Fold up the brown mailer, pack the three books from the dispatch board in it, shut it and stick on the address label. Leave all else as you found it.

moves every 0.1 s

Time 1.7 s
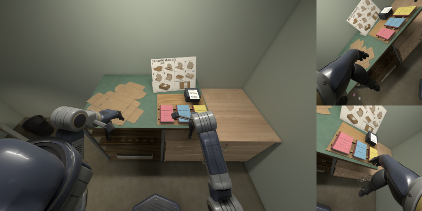C547 R545634336500600500532500595096t515488623i521606624m504606625r487607622l472604602e556631252 L449621327500600500468500405096t515512623i521394624m504394625r487393622l472396602e426631259 E519546

R500499499 L500499499
hold
L501501502500501500500
R501500498 L503502508499502501500
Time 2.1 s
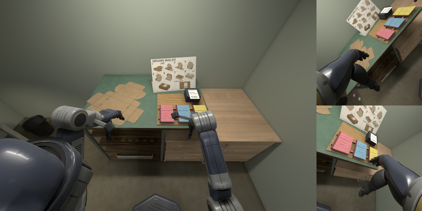C547 R544634336500600500532500595096t515488623i521606624m504606625r487607622l472604602e556631253 L450622328500600499467499406096t515512623i521394624m504394625r487393622l472396602e426630259 E519546

L504503516499503501500
L506503522499505501500
L509503528498506501500e478485526
L512501534499506501500e476481533
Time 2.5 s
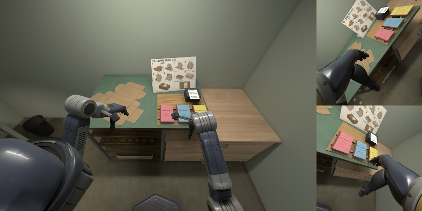C547 R545635336500600500532500595096t515488623i521606624m504606625r487607622l472604602e556631252 L452623338498600497461496408096t515512623i521394624m504394625r487393622l472396602e418626268 E519546

L516498540500506501500e480478538
L522494544501505500500e486475544
R501499499 L528490546502505500500e492473548
L534485547503505499500e498471550
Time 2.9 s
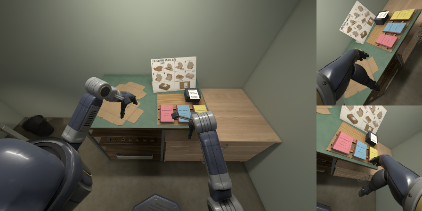C547 R545634336500600500532500595096t515488623i521606624m504606625r487607622l472604602e556631252 L463620359497600497453496412096t515512623i521394624m504394625r487393622l472396602e412615287 E519546

L538479546505505498500e505469549
L542475542505504497500e511469546
L544473537505503497500e516470542
L543472531506503496500e518472536
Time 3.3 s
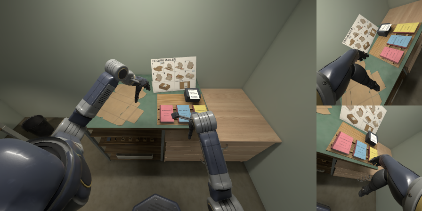C547 R545634336500600500532500595096t515488623i521606624m504606625r487607622l472604602e556631252 L481610378500600503447503415096t515512623i521394624m504394625r487393622l472396602e416600307 E519546

L539473524505503496500e518477528
L532477517504502496500e516481521
L524483510503501497500
L514490505
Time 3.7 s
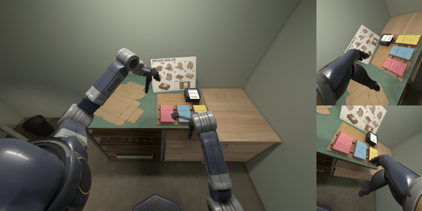C547 R544634336500600500532500595096t515488623i521606624m504606625r487607622l472604602e556631252 L493601385505600508445509417096t515512623i521394624m504394625r487393622l472396602e422592317 E519546

L505495501502500499500
hold
hold
L501500498500500500500
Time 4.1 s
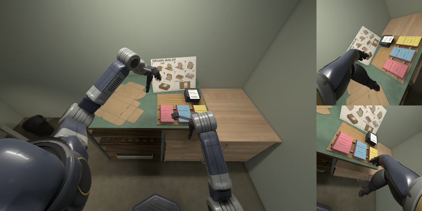C547 R545634336500600500532500595096t515488623i521606624m504606625r487607622l472604602e556631252 L494601386506599509445511417096t515512623i521394624m504394625r487393622l472396602e423592318 E519546

hold
R501498500 L501499499
R503495504501499501500
R505491510502497502500e508496510
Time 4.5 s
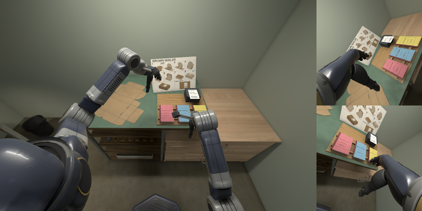C547 R545633338499600500530500595096t515488623i521606624m504606625r487607622l472604602e556630253 L494601386506599509445510417096t515512623i521394624m504394625r487393622l472396602e423591318 E519546

R508486515503496502500e514493515
R513482519504495502500e518490518
R518478521504494503500e523487519
R524474521505494502500e529484519
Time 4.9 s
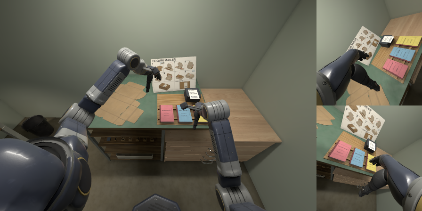C547 R550626345496600505524496597096t515488623i521606624m504606625r487607622l472604602e564626260 L494601386506599509445511417096t515512623i521394624m504394625r487393622l472396602e423591318 E519546

R530472521505494501500e535481518
R536472518504494500500e540478515
R542472514504494499500e544476510
R547473509503495499500e547475503
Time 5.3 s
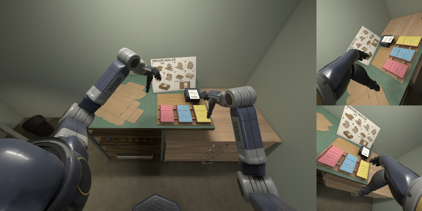C547 R567613355496599511514490599096t515488623i521606624m504606625r487607622l472604602e581617266 L494601386506599509445511417096t515512623i521394624m504394625r487393622l472396602e423591318 E519546

R550476504502497498500e547473498
R551479499501498497500e545473492 L500499498
R549482495e541474488
R546485491500499498500e536476485
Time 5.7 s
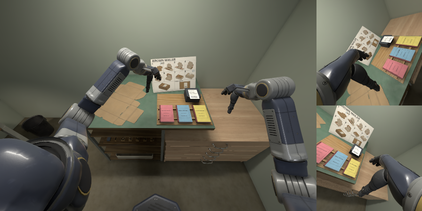C547 R589604355499599512510488599096t515488623i521606624m504606625r487607622l472604602e600605263 L494601386506599509445511417096t515512623i521394624m504394625r487393622l472396602e423592318 E519546

R541488490499500498500e529479485
R533491490e523481487
R524493491499501499500e516486489
R515496494e509492494
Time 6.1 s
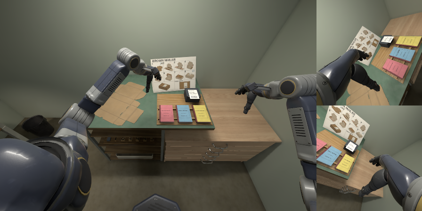C547 R603601351501599510511490599096t515488623i521606624m504606625r487607622l472604602e611598257 L494601386506599509445510417096t515512623i521394624m504394625r487393622l472396602e422592318 E519546

R506498497e504496498
hold
hold
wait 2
R499499498
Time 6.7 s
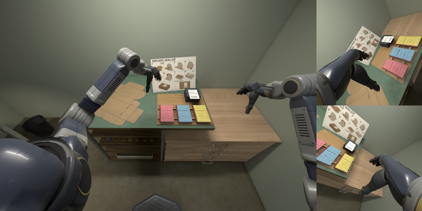C547 R603601351501599510511490599096t515488623i521606624m504606625r487607622l472604602e612596256 L494601386506599509445510417096t515512623i521394624m504394625r487393622l472396602e423591318 E519546

R499499497
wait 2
R500499499 L500499498
hold
L499499498
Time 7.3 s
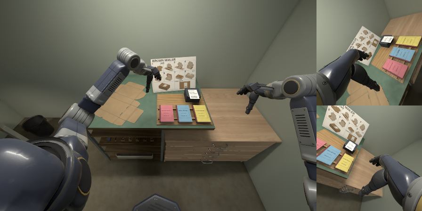C547 R603601351501599510511490599096t515488623i521606624m504606625r487607622l472604602e612597256 L494601385506599509445511417096t515512623i521394624m504394625r487393622l472396602e423591318 E519546

L499499498
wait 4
L500499498
hold
L499499498
hold
hold
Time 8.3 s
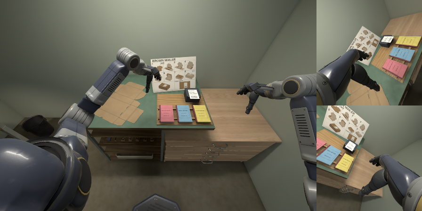C547 R603601351501599510511490599096t515488623i521606624m504606625r487607622l472604602e612597256 L494600385506599509445510417096t515512623i521394624m504394625r487393622l472396602e422592318 E519546

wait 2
Ri501500500r500492501l500499501
Ri502500500m501500500r500462496l502480507
Ri502500500m502500500r502437471l505448498
Rm502500500r502447450l507438471
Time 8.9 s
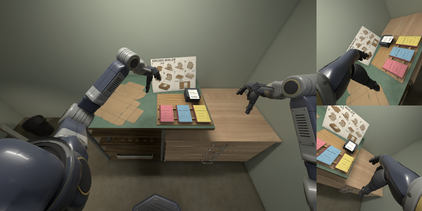C547 R603601351501599510511490599096t515488623i523605624m505606625r488552605l475564607e612597256 L494600385506599509445510417096t515512623i521394624m504394625r487393622l472396602e422592318 E519546

Rr502475452l505460452
Rr501496474l502487464
Rl500500483
Rr500500498
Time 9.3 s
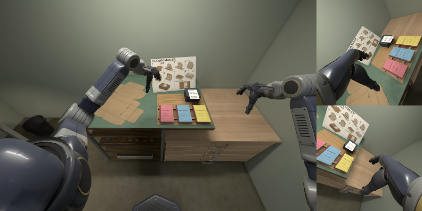C547 R603601351501599510511490599096t515488623i523606624m506606625r490540568l478538562e612597256 L494600385506599509445510417096t515512623i521394624m504394625r487393622l472396602e422592318 E519546

Rr500500498l500501497 Lt502491501i500495498m500513501r500508501l500508504
Lt503483503m500514501r499514503l497512506
Lt504468503m499513501r497514502l497512506
Lt503469501m499514500r496514501l497512504
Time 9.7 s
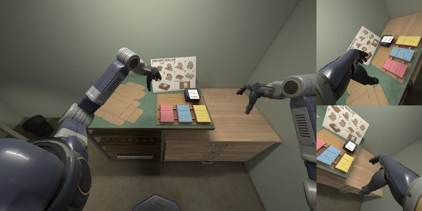C547 R603601351501599510511490599096t515488623i523606624m506606625r490540566l478539560e612597256 L494600385506599509445510417074t518488627i521390622m503409626r485408624l469408608e422592318 E519546

Lt503466496m500514499r498514500l498513504
Lt504467491m501513498r500514500l499513503
Lt504469488m501513497r501513499l499513502
Lt504472484m501513496r502513498l501512501
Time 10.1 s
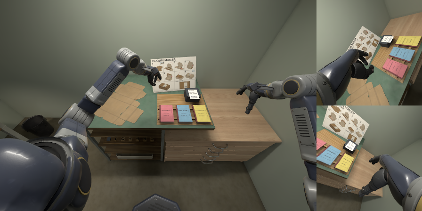C547 R603601351501599510511490599096t515488623i523606624m506606625r490540566l478539560e612597256 L494600385506599509445510417024t523447617i521390622m504427624r485425623l467426613e422592318 E519546

Lt504475482m500512496r502513497l503512500
Lt504478480m500512495r502513497l504511499
Lt503484484m500512494r501512496l505511499
Lm501511494r501512495l505511498
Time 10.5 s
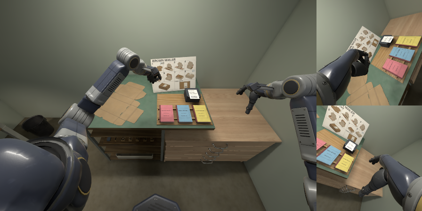C547 R603601351501599510511490599096t515488623i523606624m506606625r490540566l478539560e612597256 L494600385506599509445510417000t527423596i521390622m504441618r487440620l472439612e422592318 E519546

Lm501511493r502512495l505511497
Rt502509501i498505498m498487501r500495498l502496499 Lm500510493r502511494l504511497
Rt503517503m497486501 Lm500509492r502511493l504511496
Rt504532503m497487501l502497499 Lt497500500m500509492r501510493l503510496
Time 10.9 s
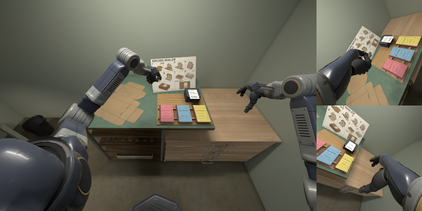C547 R603601351501599510511490599087t517500625i521610623m504594626r490535565l479535559e612597256 L494600385506599509445510417000t528420592i521390622m505455607r489456611l476454608e422592318 E519546

Rt503531501m499486499 Lt495499499m500508492r501510492l505505497
Rt503534496m500486499r500499499 Lt496500500m500508491r501509492l506503498
Rt504533491m501487498 Lt497501501m500507491r501508491l506503498
Rt504531488m501487497 Lm500506491r501508491l507503498
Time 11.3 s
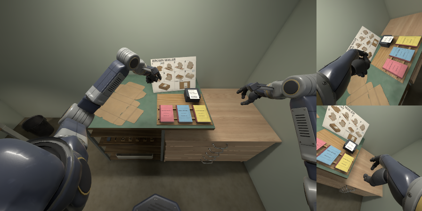C547 R603601351501599510511490599042t521538623i521610622m503579625r490535564l480535558e612597256 L494600385506599509445510417000t524420593i521390622m505464598r490467602l475457607e422592318 E519546

Rt504528484m501487497 Lt499502502m500506490r501507491l507502498
Rt504525482m501488496 Lt500502502m500505490r501506490l506501498
Rt504522480m500488495 Lt503500499m501503492r501504492
Rt503516484m500488494 Lt505498497m501501494r501502494l503501498
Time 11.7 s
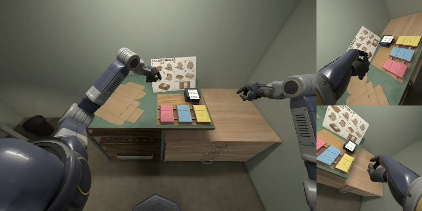C547 R603601351501599510511490599000t527574599i521610622m504561619r490534564l480535558e612597256 L494600385506599509445510417000t525421594i521390622m506471584r492475589l478459605e422592318 E519546

Rm500489494 Lm500499495r500501495l503502498
Rm501489493 Lm500499496r500500495l503502498
Rm501490493 Lm500499496r500500496l503502497 B500501500
Rm500491492 Lm500498496r500500496l503502497 B500505499
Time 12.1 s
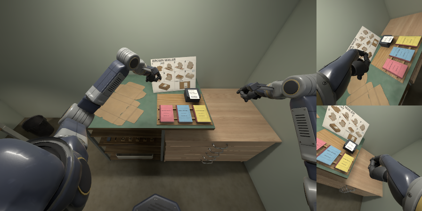C547 R603601351501599510511490599000t528580592i521610622m506549611r490534564l480535558e612597256 L494600385506599509445510417000t528420592i521390622m506470580r492475584l478462603e422592318 E519546

Rm500491492 Lr500499496l503502497 B500511498
Rm499492491 Lm500498497r500499496l504503497 B500517498
Rm500492491 Lm500498497r500499496l504502497 B500523498
Rm500493491 Lm500498497r500499496l503501497 B500529497
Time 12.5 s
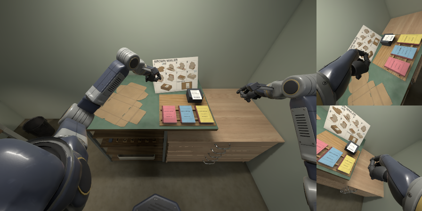C547 R603601351501599510511490599000t528580592i521610622m505537599r490534564l480535558e613597256 L493600385505599509445510417000t528419592i521390622m506467574r492474578l481466599e423592317 E519546

Rm501494491 Lm500498497r500499496l503500498 B500534495
Rm501494491 Lm500498497r500499497l503500497 B500538494
Rm500495490 Lm500498497r500498497l503501497 B500543494
Rm500497492 Lm500498497r499498497 B500548494
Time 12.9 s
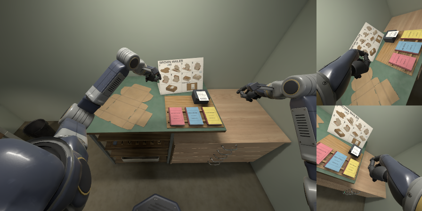C547 R603601351501599510511490599000t528580592i521610622m505529587r490534564l480535558e614597256 L494600385505599509445510417000t528419592i521390622m506464570r492472573l483467595e424592317 E519546

Rm500499494 Lm500498498r499498497l503501497 B500552494
Rm500501496 Lr499498497 B500555493
Rm500501496 Lr500498497l503500497 B500559493
Rm500501496 Lr500498497l503500497 B500562492
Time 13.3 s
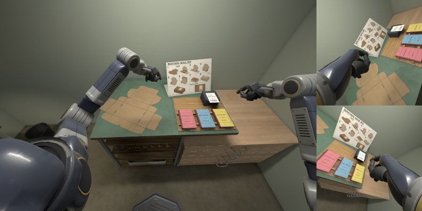C547 R603601351501599510511490599000t528580592i521610622m505530580r490534564l480535558e615597256 L494600385506599509445510417000t528419592i521390622m506463569r491469568l484468592e425592317 E519546

Rm500501496 L499499499r500498497l503500497 B501564492
Rm500502497 Lr500498497l503500497 B501566491
Rm500502497 Lr500498497l503500497 B500568491
Rm500502497 Lr500498498l502500497 B500569491
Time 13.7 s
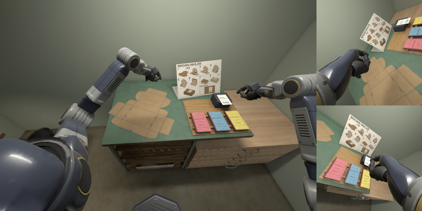C547 R603601351501599510511490599000t528580592i521610622m505532576r490534564l480535558e612597256 L494600385506599509445510417000t528419592i521390622m506463569r491467564l485469590e422591318 E519546

Rm500502497 Ll502500497 B500569491
Rm500502497 Ll502500497 B500569491
Rm500502497 Ll502500496 B500568491
Rm500502497 B501567492
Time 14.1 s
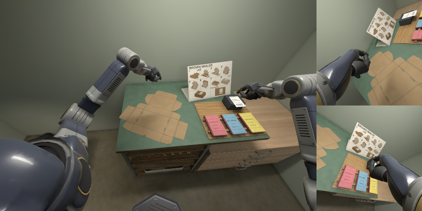C547 R603600351501599510511490599000t528580592i521610622m505535572r490534564l480535558e616597256 L494600385506599509445511417000t528419592i521390622m506463569r491466563l485469586e426592316 E519546

Rm500502497 Ll503501496 B501566492
Rm500502497 Ll503501496 B500564492
B500562492
Ll503500496 B500559492
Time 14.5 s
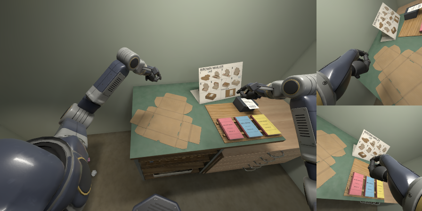C547 R603600351501599510511490599000t528580592i521610622m505537568r490534564l480535558e615597255 L494600385506599509445511417000t528419592i521390622m506463569r491465562l485470585e426592316 E519546

B500555492
Ll503500496 B500551493
Ll503500496 B500548494
Ll503500496 B500544495
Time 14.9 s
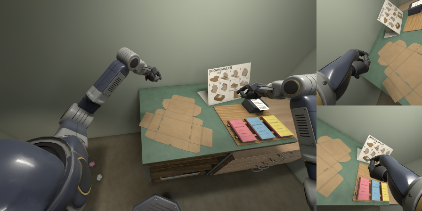C547 R603601351501599510511490599000t528580592i521610622m505537568r490534564l480535558e615597256 L494600385506599509445510417000t528419592i521390622m506463569r491465562l484470583e425592317 E519546

Ll503500496 B500538495
Ll503500496 B500533496
Ll503500496 B500528497
Ll503500496 B500523497
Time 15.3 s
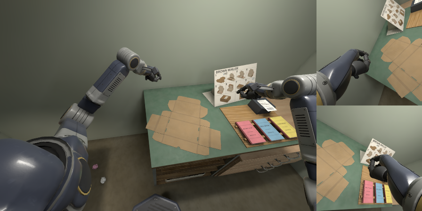C547 R604600350501599510511490599000t528580592i521610622m505537568r490534564l480535558e613597256 L494600385506599509445511417000t528419592i521390622m506463569r491465563l484470581e423592318 E519546

Ll503500496 B500517497
Ll503500496 B500511498
Ll502500496
Ll502500496
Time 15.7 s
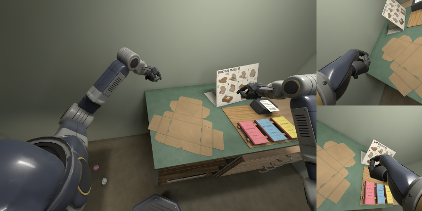C547 R604600350501599510511490599000t528580592i521610622m505537568r490534564l480535558e613597256 L494600385506599509445511417000t528419592i521390622m506463569r491465563l484471577e423591317 E519546

Ll502500496
Ll502500496
Ll501500496
hold
